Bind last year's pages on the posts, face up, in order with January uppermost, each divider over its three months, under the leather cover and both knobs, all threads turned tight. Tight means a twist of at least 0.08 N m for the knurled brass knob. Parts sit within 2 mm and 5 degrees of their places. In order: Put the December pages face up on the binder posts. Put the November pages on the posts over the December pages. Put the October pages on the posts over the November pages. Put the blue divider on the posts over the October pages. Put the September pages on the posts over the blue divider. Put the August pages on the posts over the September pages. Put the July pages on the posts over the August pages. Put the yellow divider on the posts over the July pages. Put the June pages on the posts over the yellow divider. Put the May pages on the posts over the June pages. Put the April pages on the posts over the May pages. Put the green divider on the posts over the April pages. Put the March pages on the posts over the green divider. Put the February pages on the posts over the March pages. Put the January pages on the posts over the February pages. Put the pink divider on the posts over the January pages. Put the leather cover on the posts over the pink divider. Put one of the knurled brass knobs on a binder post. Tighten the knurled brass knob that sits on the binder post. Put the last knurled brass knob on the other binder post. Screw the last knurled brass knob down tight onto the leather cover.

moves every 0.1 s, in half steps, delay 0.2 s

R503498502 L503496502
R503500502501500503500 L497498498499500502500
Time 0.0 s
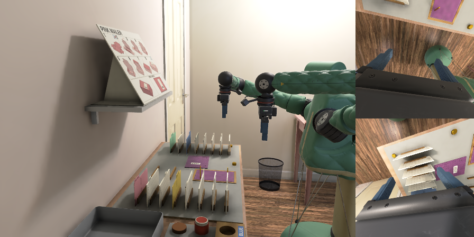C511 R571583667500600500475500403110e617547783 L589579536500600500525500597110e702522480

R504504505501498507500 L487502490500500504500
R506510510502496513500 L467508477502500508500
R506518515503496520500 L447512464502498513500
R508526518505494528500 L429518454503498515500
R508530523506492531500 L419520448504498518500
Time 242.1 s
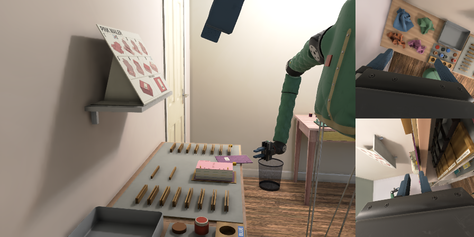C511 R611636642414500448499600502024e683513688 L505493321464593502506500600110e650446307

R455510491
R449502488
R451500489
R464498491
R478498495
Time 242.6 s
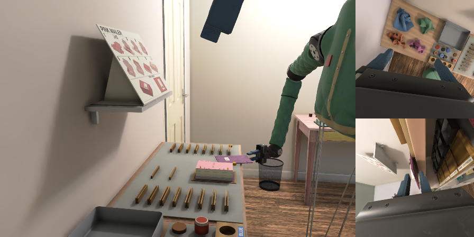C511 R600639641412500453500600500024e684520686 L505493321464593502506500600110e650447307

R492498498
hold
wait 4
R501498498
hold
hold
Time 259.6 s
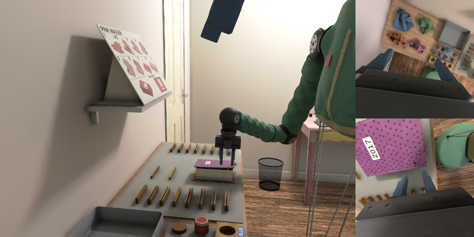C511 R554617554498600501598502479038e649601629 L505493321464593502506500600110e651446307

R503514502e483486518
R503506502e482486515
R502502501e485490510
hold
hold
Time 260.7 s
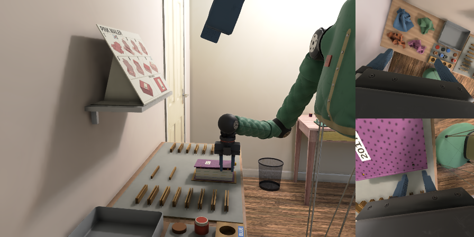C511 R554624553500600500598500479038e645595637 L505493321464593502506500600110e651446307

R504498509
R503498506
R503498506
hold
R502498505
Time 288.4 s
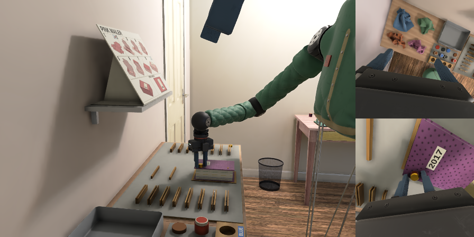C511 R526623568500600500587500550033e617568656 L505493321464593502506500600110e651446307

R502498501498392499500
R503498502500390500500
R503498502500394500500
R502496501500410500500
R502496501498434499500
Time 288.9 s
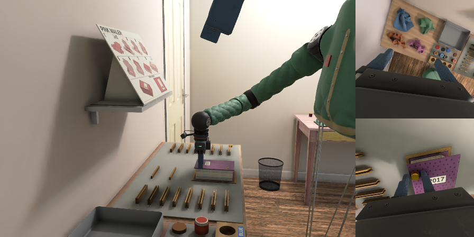C511 R526623568500600500508500600033e611557661 L505493321464593502506500600110e651446307

R502498501498464499500
hold
R501498503499498502500
R501496503499500502467
hold
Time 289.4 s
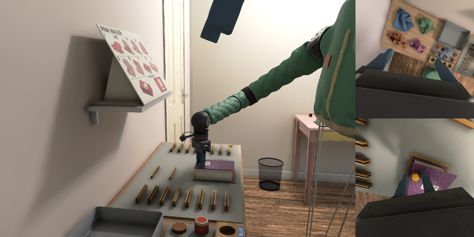C511 R526623567501600500468500595033e608553663 L505493321464593502506500600110e651446307

hold
hold
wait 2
R503500502500522500500e501518489
R503500502500550500500
R503500502500576500500
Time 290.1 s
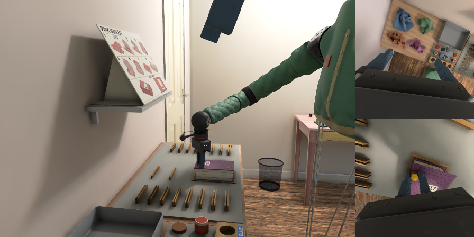C511 R526623568500600500468500595021e608552663 L505493321464593502506500600110e651446307

R503500502500596500500
R502498501500606500500
R502498501500610500500
R502498501500610500500
R503498502500608500500
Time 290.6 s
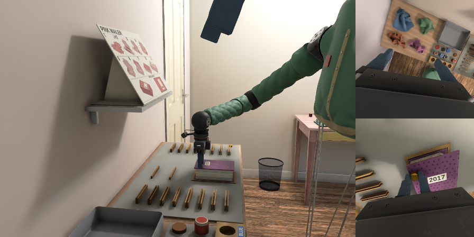C511 R526623568500600500536500593021e612559660 L505493321464593502506500600110e651446307

R503498502500608500500
R503498502500610500500
R503498502500610500500e521554462
R503498502500608500500
R504498500498608499500
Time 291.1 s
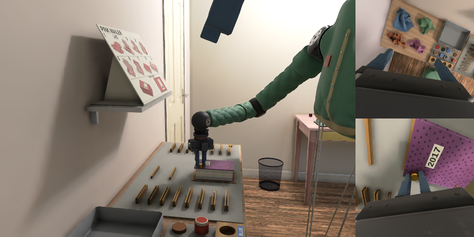C511 R526623568499600500598500522021e618570655 L505493321464593502506500600110e651446307

R504498500498608499500
R504498500500610500500
R504498500500604500500
R503498499500588500500
R504498500498566499512
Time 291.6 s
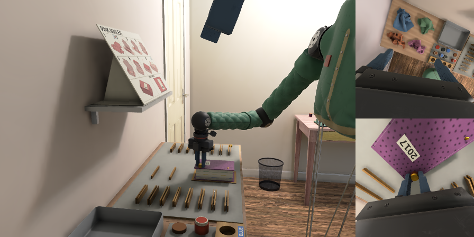C511 R526623568500600500573501432021e625583645 L505493321464593502506500600110e651446307

R504498500498538499500
hold
R503498502500502500500
R501498503500496500500
R499498502500476500500
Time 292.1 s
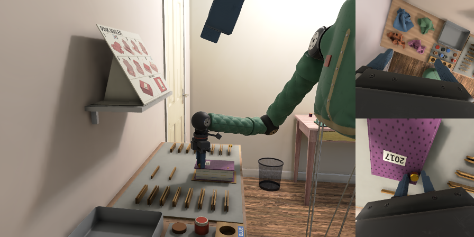C511 R526623568500600500531500405033e629591638 L505493321464593502506500600110e651446307

R500498500500452500500
R502498501500424500500
R503498502500402500500e470456538
R501496503500394500500
R502496501498394499500
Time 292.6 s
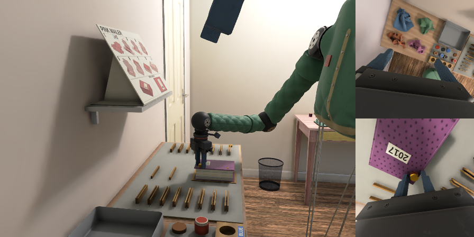C511 R526623567500600501559500419033e626586643 L505493321464593502506500600110e651446307

R502498501498392499500
R503498502498390499500
R503498502499392502500
R502496501499392502500
R502498501500392500500
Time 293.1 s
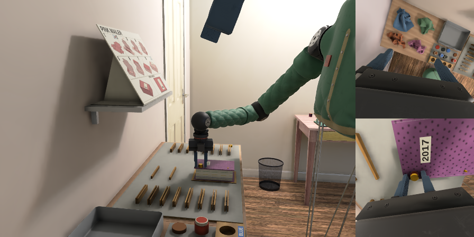C511 R526623568500600500600500503033e619572653 L505493321464593502506500600110e651446307

R502496501500392500500
R503498504498392499500
R502496501498390499500
R502498501500392500500
R502496501500394500500
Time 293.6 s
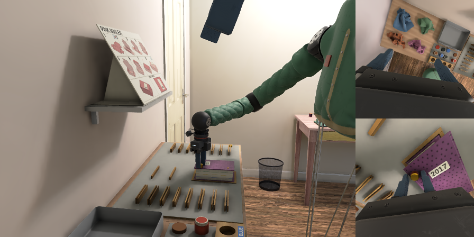C511 R526623568500600500553500585033e613561660 L505493321464593502506500600110e651446307

R503498504500410500500
R502498501497432501500
R502498501498464499500
R503498502500488500500
hold
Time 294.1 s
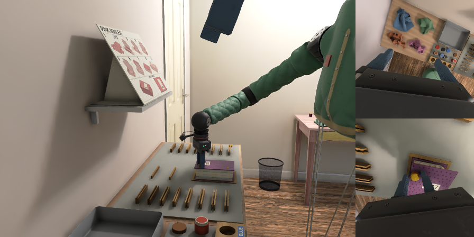C511 R526623568500600500473500596033e608553663 L505493321464593502506500600110e651446307

R501496503500500500467
hold
R502498501
hold
R502498501499504502500e499512493
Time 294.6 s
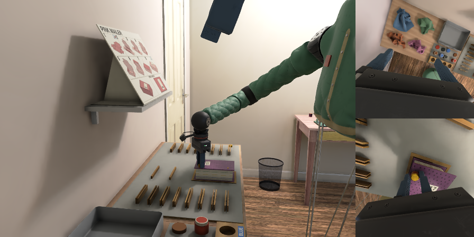C511 R526623568500600500468500595021e608552663 L505493321464593502506500600110e651446307

R502498501499524502500
R502498501500548500500
R502498501500576500500
R502498501500596500500
R502498501500608500500
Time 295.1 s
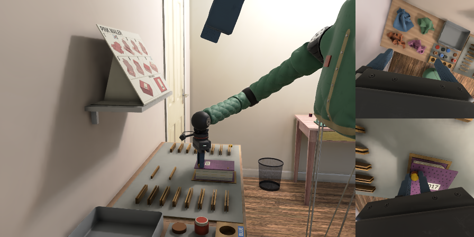C511 R526623568500600500484500599021e609554662 L505493321464593502506500600110e651446307

R502498501500606500500
R502498501500608500500
R503498502500610500500
R503498502500610500500
R503498502500608500500e521550466
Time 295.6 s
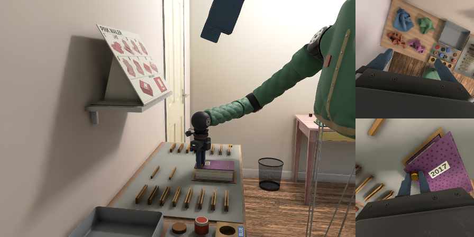C511 R526623568500600500569500573021e614563659 L505493321464593502506500600110e651446307

R503498502500608500500
R503498502500610500500
R503498502500610500500
R504498500500610500500
R504498500500608500500
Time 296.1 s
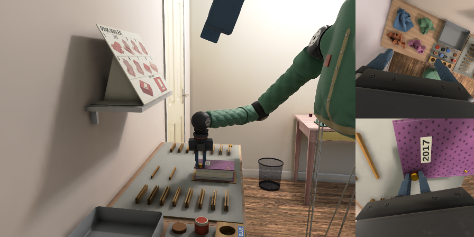C511 R526623568500600500599500484021e621575652 L505493321464593502506500600110e652445307

R504498500500606500500
R504498500500590500500
R504498500500564500500
R504498500500536500500
hold
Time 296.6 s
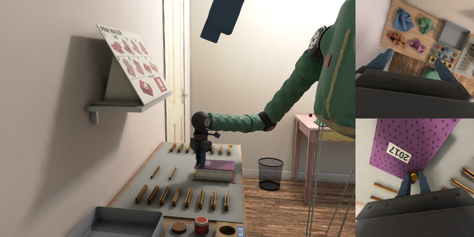C511 R526623568500600500546500411021e627587641 L505493321464593502506500600110e651446307

hold
R504498500500500500512
hold
hold
hold
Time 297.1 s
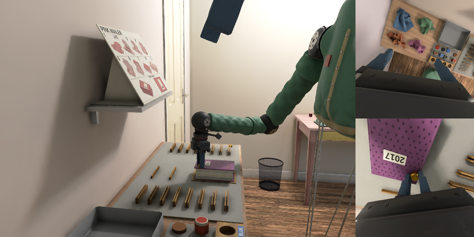C511 R526623568500600500531500405025e629590639 L505493321464593502506500600110e651446307

R500498500500494500500
R500498500500478500500
R501498503500456500500
R501498503500428500500
R503498504500408500500e469458535
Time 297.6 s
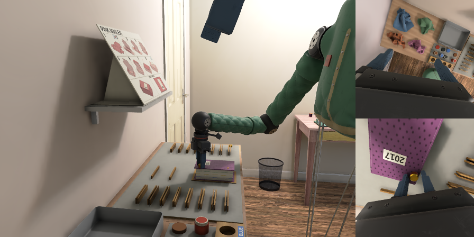C511 R526623567500600501537501407033e628589640 L505493321464593502506500600110e651446307

R502496501498398499500
R503496502498394499500
R502496501500394500500
R502498501500394500500
R502498501500396500500
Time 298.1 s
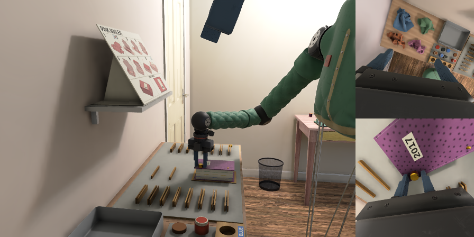C511 R526623568500600500592500461033e622577650 L505493321464593502506500600110e651446307

R503498502498398499500
R503498502498394499500
R501498503500394500500
R501498503499394502500
R502496501497396501500
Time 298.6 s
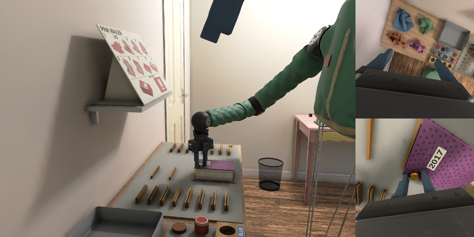C511 R526623568500600500586500551033e615565657 L505493321464593502506500600110e651446307

R502496501498394499500
R502498501500396500500
R502498501500394500500e477478504
R503498502500400500500
R503498502500416500500
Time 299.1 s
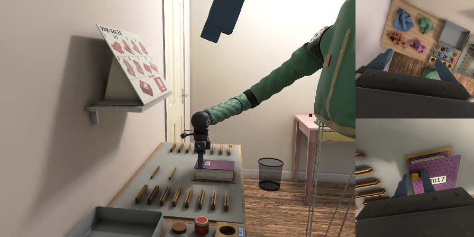C511 R526623568500600500508500600033e610555662 L505493321464593502506500600110e651446307

R502496501500438500500
R502496501498466499500
hold
R503498504499498502500
R502498501499500502484
